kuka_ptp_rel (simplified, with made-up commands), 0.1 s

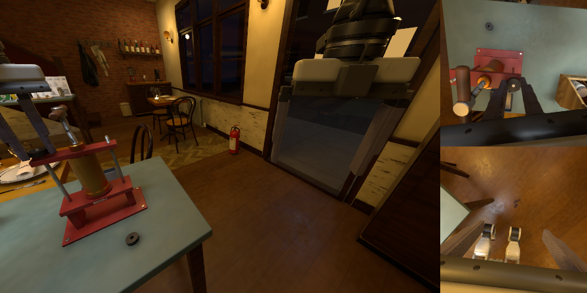R joints 140 16 -111 77 -43 98 -126, 434 -75 243, 0 0 -100, 0 -100 0, 128. L joints 14 135 -5 92 134 -99 64, 310 489 239, 0 0 -100, -91 41 0, 28. Torso joints 197. Base. Head 17 27. Camera 158 27 395, 85 26 -46, 29 -96 0

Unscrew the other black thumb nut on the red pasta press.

R: PTP_REL {A1 0.05, A2 -0.05, A3 0.03, A4 -0.17, A5 0.04, A6 0.14, A7 -0.06}
L: PTP_REL {A1 0.17, A2 0.07, A3 -0.02, A4 -0.01, A5 0.03, A6 0.00, A7 12.75}
L: GRIP(0.1)
SET_torso({t1 -1.0})
